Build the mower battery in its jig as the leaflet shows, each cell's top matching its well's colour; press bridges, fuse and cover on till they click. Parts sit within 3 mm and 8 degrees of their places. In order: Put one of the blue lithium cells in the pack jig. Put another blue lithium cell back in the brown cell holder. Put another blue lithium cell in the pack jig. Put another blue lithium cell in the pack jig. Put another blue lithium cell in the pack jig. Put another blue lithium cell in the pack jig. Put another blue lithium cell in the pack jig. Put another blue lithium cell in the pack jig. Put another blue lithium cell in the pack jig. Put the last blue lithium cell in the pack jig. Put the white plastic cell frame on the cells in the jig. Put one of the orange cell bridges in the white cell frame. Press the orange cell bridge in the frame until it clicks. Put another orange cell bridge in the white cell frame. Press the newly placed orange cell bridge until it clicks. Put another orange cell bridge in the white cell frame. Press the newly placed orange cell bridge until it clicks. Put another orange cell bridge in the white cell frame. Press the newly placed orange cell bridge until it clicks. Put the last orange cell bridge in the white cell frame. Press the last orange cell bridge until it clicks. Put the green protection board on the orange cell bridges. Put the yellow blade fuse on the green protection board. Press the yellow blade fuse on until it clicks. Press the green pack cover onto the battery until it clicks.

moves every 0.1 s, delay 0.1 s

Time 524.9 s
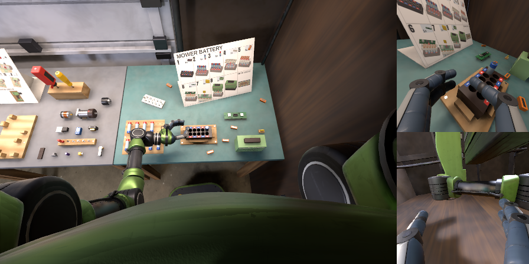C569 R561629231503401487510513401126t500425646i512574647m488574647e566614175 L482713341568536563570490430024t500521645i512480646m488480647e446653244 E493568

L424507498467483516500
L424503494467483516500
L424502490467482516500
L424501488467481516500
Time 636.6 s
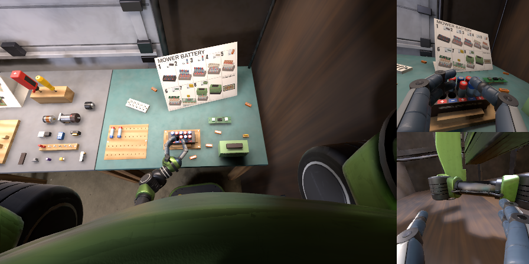C569 R561629231503401487510513401126t500425646i512574647m488574647e566614176 L479707318522501598597495478025t500521645i512479647m488480646e445647206 E493568

L508497501513516524500
L509500502515519530500
L509502503515521532500
L507504504514523533500
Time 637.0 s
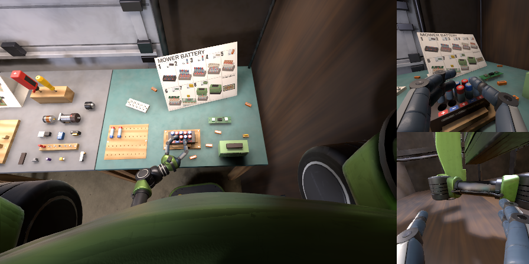C569 R561629232503401487510513401126t500425646i512574647m488574647e566614176 L482706318538495592590523464025t500521645i512479647m488480646e450648208 E493568

L503505505513525533500
L495506504512525534500
L486506504510525535500
L473506502509524536500
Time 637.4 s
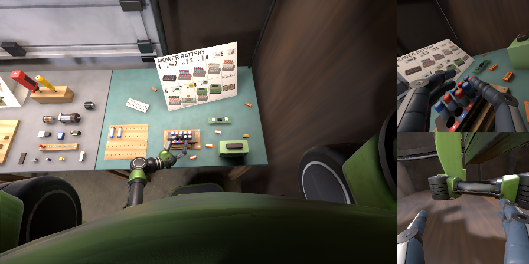C569 R561629231503401487510513401126t500425646i512574647m488574647e566614176 L484707319566503575556564448025t500521645i512479647m488480646e453650215 E493568

L460504503507522537500
L447502504507520538500
L438499506506518539500
L430498508505517540500
